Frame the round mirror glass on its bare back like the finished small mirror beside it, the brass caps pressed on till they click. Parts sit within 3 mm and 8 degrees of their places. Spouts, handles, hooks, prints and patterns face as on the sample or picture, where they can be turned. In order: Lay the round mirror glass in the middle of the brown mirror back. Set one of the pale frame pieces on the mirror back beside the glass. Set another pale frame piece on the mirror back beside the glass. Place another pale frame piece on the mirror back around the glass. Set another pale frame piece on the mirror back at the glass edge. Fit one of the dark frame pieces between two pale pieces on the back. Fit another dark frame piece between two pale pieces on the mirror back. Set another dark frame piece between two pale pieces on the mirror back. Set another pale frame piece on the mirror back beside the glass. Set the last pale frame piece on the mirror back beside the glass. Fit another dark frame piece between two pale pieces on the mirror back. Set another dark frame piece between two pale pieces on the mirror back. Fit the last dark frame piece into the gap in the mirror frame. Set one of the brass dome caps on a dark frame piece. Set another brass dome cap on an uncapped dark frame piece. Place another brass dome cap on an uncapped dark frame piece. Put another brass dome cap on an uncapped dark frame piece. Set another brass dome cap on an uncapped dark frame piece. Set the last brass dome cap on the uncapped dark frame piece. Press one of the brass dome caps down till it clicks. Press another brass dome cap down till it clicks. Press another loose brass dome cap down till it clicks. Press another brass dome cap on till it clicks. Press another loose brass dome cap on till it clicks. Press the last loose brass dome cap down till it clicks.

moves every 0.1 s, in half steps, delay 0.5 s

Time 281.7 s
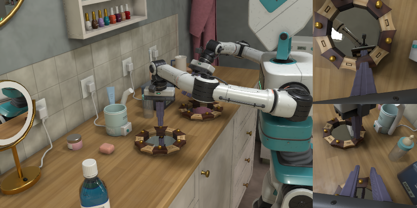C523 R527651616446576465446500584029e610619695 L495671580499600501402499521000e535606516

L537470476
L562478459
L577492449
L568508456
L548516469
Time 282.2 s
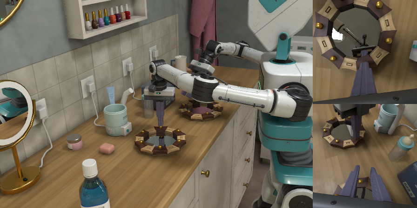C523 R526651616446577465446500584029e610619695 L496670580500600500402500521000e535606516

L526522486
L508526495
L500534500
L500538500
L500540500
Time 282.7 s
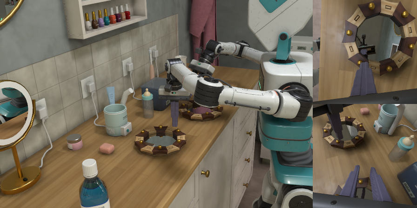C523 R526651616446577465445500584029e610619695 L512668569499600501402499521000e535602498

L498536499
L500516500
L500494496
L498480477e505482484
L497470456
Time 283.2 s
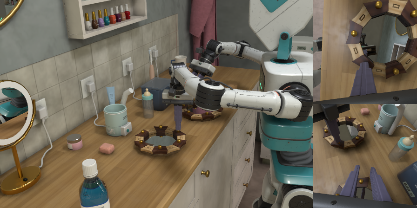C523 R527651616446576465446499584029e610619695 L514671568498600501402498520000e535604495

L497478427
L494494409
L495506419
L499516442
L501522472
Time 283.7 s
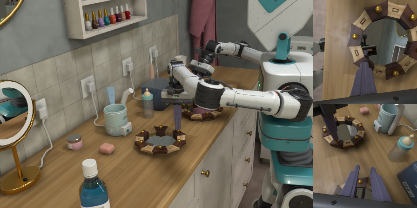C523 R526651616446577465446500584029e610619695 L514668565500600500402500521000e535602494

L500526493
L498534499
L500538500
L500540500
L501536498
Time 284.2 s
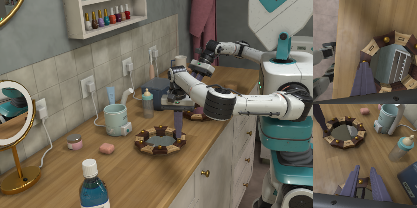C523 R526651616446577465446500584029e610619695 L513669546499600501402499521000e540603476

L498514499
L498492499
L500478500
L502470501
L502480501
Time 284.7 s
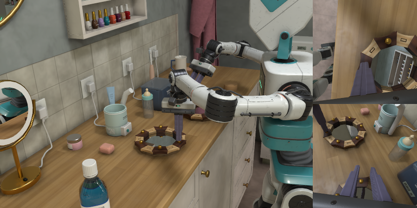C523 R527651616446576465446499584029e610619695 L513671546498600501402498521000e540605475

hold
hold
hold
L500500526
L502500556
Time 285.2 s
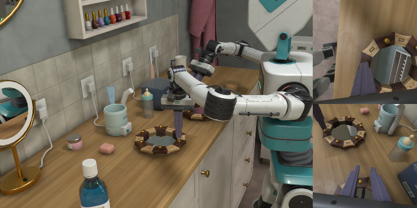C523 R526651616446577465446500584029e610619695 L513667546500600500402500521000e540603475

L504500580e481488571
L505500589
L505508574
L503516552
L500522526
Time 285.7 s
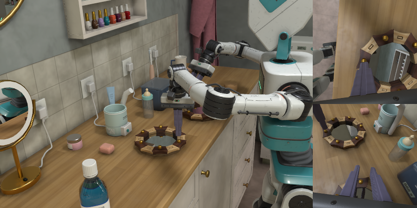C523 R526651616446577465446500584029e610619695 L513667551500600500402500521000e538602481

L500526507
L500534500
L498538499
L499542497
hold
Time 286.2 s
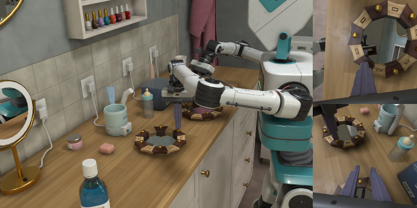C523 R526651616446577465446500584029e610619695 L514669568500600500402500521000e535602495

hold
hold
L499516497
L497494498
L482478510
